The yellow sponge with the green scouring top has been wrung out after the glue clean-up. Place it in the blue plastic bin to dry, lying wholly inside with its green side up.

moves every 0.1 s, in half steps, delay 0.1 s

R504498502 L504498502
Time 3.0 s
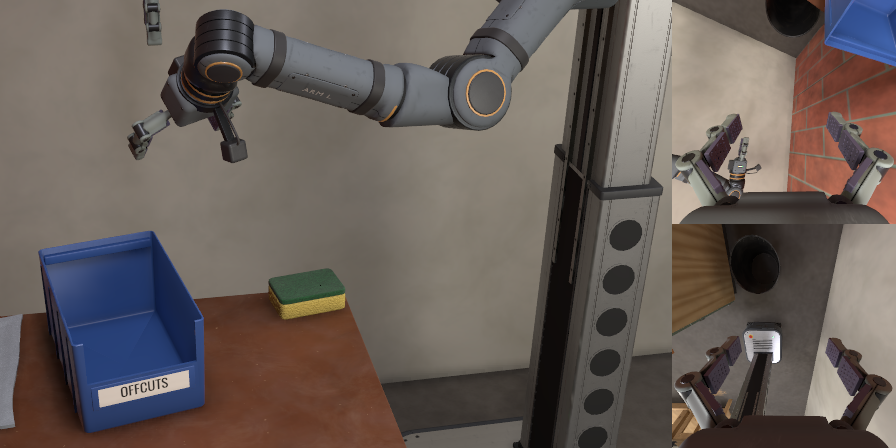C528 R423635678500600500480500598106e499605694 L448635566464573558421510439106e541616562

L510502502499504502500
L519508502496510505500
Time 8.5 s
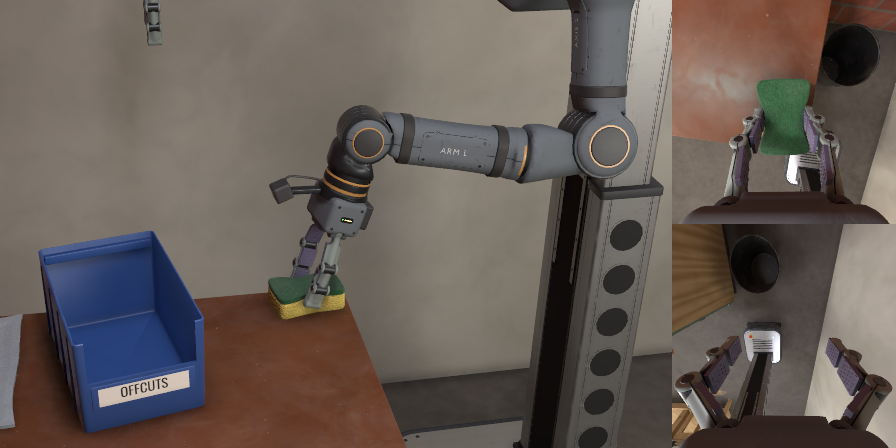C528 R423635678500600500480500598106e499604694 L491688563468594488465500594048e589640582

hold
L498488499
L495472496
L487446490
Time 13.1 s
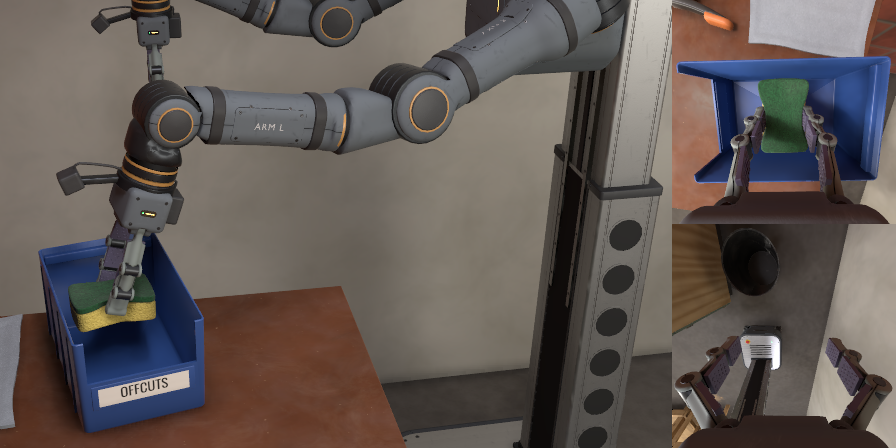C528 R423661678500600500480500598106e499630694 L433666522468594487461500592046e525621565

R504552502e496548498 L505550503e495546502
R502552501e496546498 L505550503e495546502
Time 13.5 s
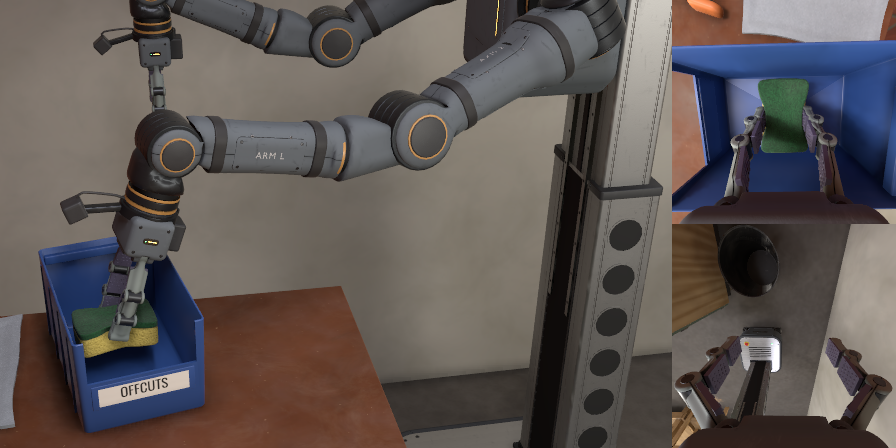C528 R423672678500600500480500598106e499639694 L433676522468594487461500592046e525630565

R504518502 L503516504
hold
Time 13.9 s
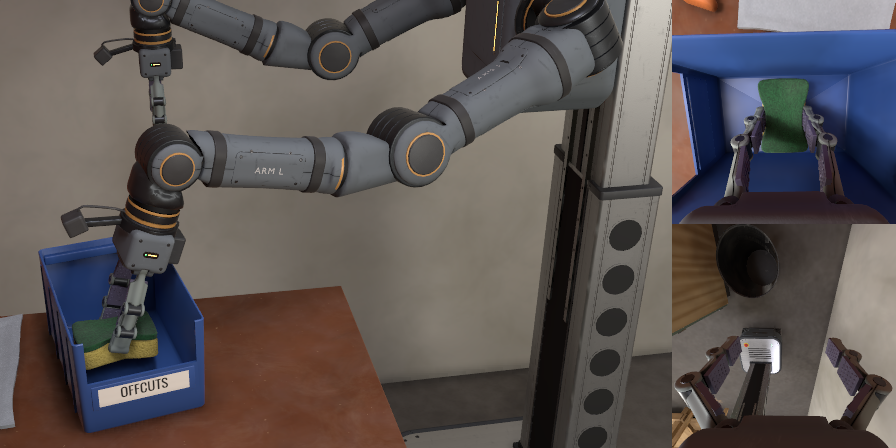C528 R423675678500600500480500598106e499645694 L433680522468594487461500592046e524636565

L505500503
hold
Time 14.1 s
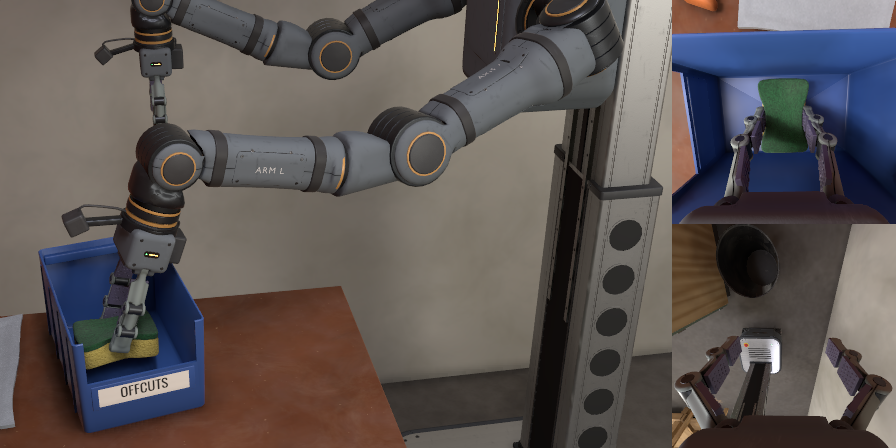C528 R423675678500600500480500598106e499644694 L433680522468594487461500592046e524636565

hold
L504510502
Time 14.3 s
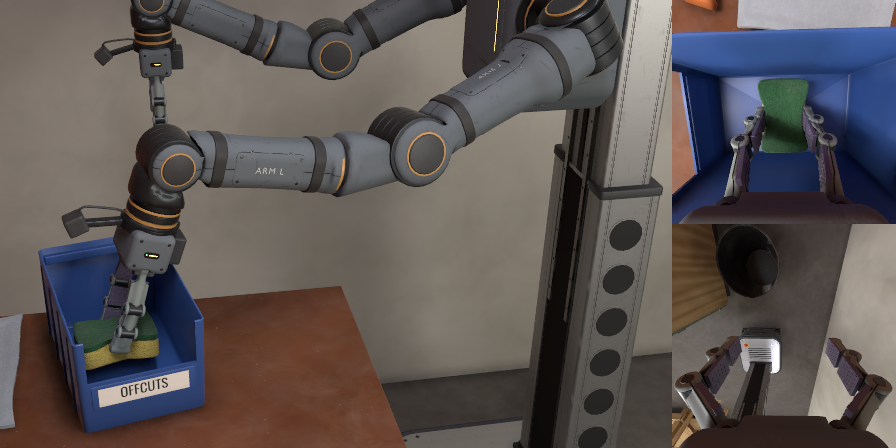C528 R423675678500600500480500598106e499644694 L433680522468594487461500592046e524636565

L504522502
L505532503
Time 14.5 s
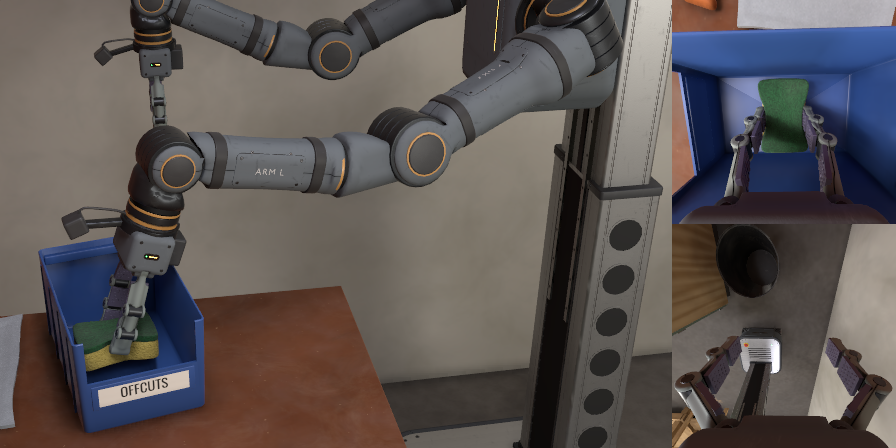C528 R423675678500600500480500598106e499644694 L433680522468594487461500592046e524636565

L504532502
L504526502
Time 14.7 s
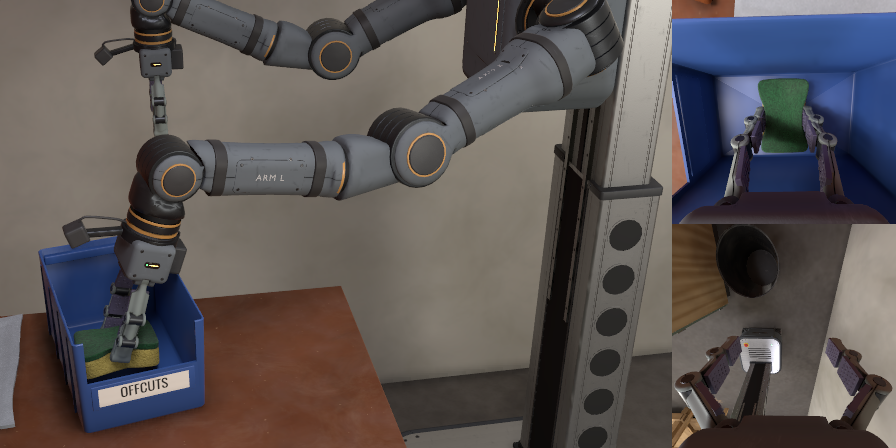C528 R423675678500600500480500598106e499644694 L433684522469594487461500592046e525636565

L504518502
L505508503498498499500
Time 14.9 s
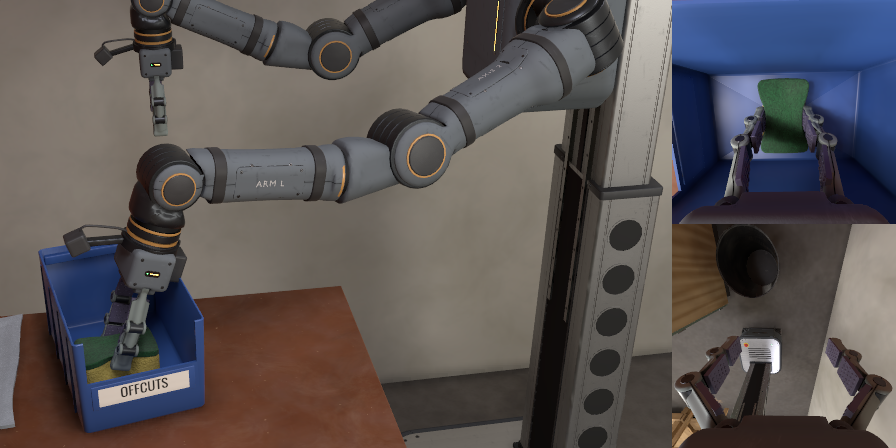C528 R423675678500600500480500598106e499644694 L433686522468594487461500592046e525636566

hold
hold
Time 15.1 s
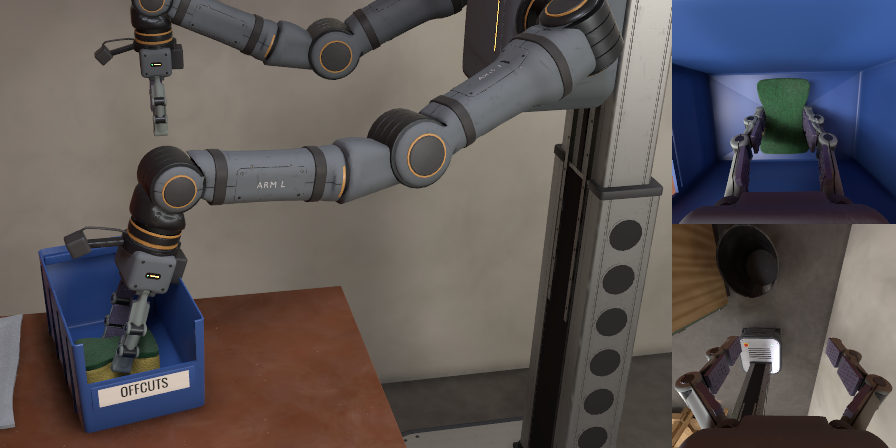C528 R423675678500600500480500598106e499644694 L433687522469594486461500592047e525636566

L504502502500500500500
hold
hold
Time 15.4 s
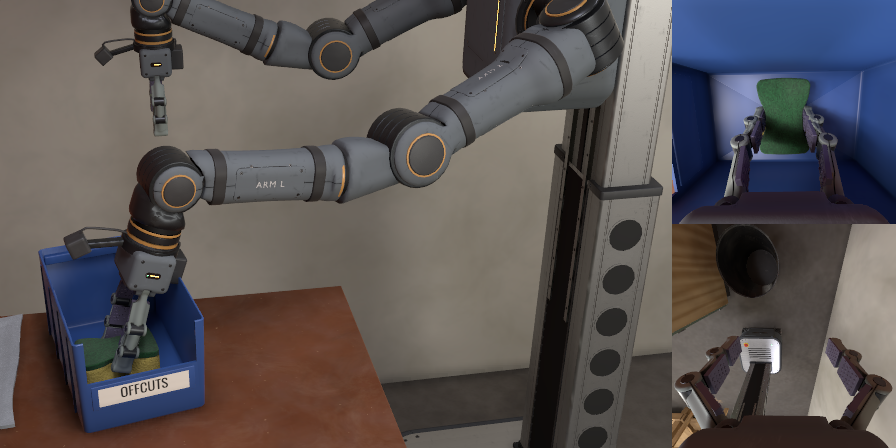C528 R423675678500600500480500598106e499644694 L433687522469594486461500592047e524636566

L505502503500500500532
hold
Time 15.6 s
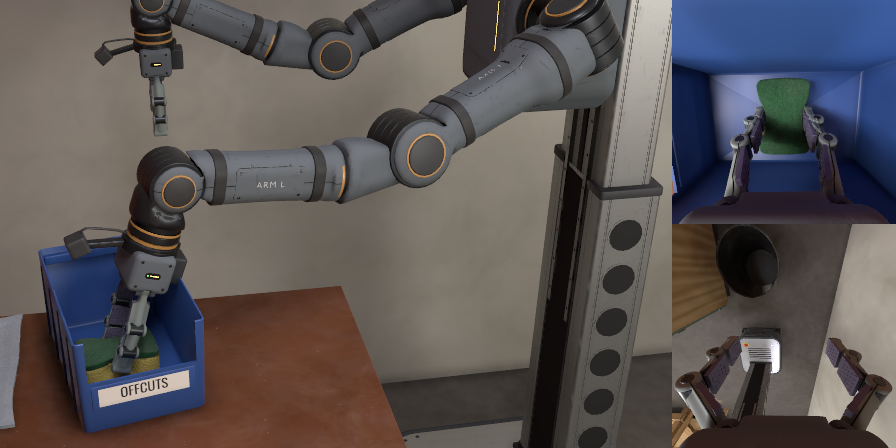C528 R423675678500600500480500598106e499644694 L433687522469594486461500592047e524636566

hold
hold
